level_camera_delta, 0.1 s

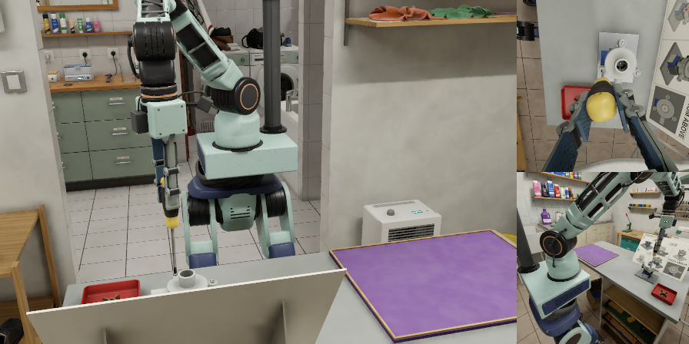R -178 360 890, 0 100 -1, 52 -1 -86, 31. Base. Camera 636, -1 34 94, 100 2 0

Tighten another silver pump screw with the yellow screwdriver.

R500505500500499500469 B500500500
